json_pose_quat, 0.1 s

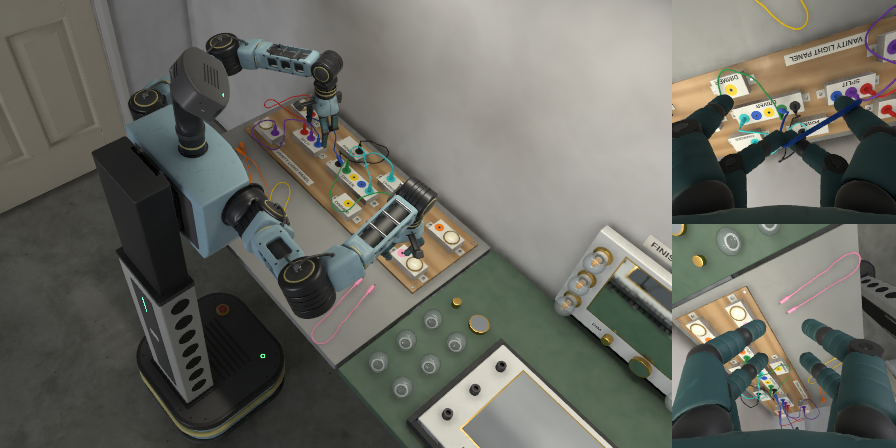R 310 -440 303, 5 13 -99, -92 40 0, 31, tips 19 -24 131, 19 24 131, -19 24 131, -19 -24 131. L 479 16 243, 0 0 -100, 30 95 0, 91, tips 18 53 131, 19 -54 131, -19 -6 127, -19 6 128. Base. Camera -440 -940 1500, 45 42 -79, 74 -66 7
{"right": {"position": [0.310, -0.440, 0.303], "rotation": [0.056, -0.546, 0.835, 0.039], "gripper": 0.031, "thumb": [0.019, -0.024, 0.131], "index": [0.019, 0.024, 0.131], "middle": [-0.019, 0.024, 0.131], "ring": [-0.019, -0.024, 0.131]}, "left": {"position": [0.479, 0.016, 0.243], "rotation": [0.001, -0.150, -0.989, 0.002], "gripper": 0.091, "thumb": [0.018, 0.053, 0.131], "index": [0.019, -0.054, 0.131], "middle": [-0.019, -0.006, 0.127], "ring": [-0.019, 0.006, 0.128]}, "base": [0.000, 0.000, 0.000]}

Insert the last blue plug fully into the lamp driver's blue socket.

{"right": {"middle": [-0.019, 0.024, 0.130]}, "left": {"position": [0.448, 0.015, 0.239], "rotation": [0.001, -0.168, -0.986, 0.001], "gripper": 0.093, "thumb": [0.019, 0.055, 0.131], "middle": [-0.019, 0.004, 0.123], "ring": [-0.019, -0.003, 0.123]}}
